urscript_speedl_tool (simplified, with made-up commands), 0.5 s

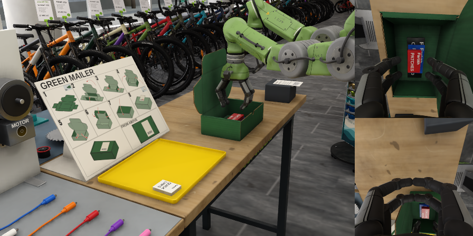R 278 350 1502, -9 99 5, 84 10 -53, 0, tips 18 -8 130, 18 5 130, -18 7 130, -18 -6 130. L 189 406 1274, 0 100 1, -86 0 50, 54, tips 19 35 146, 18 -35 146, -18 -35 146, -18 35 146. Base. Camera 1341, -1 34 94, 100 4 0

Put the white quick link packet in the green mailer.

right: speedl(in_tool([-0.001, 0.000, 0.000, 0.00, 0.00, 0.00]), a=5)
right: rq_move(255)
right: set_thumb([0.000, 0.000, 0.000])
right: set_index([0.000, 0.000, 0.000])
right: set_middle([0.000, 0.000, 0.000])
right: set_ring([0.000, 0.000, 0.000])
left: speedl(in_tool([0.270, -0.026, -0.048, -0.01, 0.01, 0.05]), a=5)
left: rq_move(102)
left: set_thumb([0.000, 0.011, 0.000])
left: set_index([0.000, -0.012, 0.000])
left: set_middle([0.000, -0.012, 0.000])
left: set_ring([0.000, 0.012, 0.000])
set_base([0.000, 0.000, 0.000])
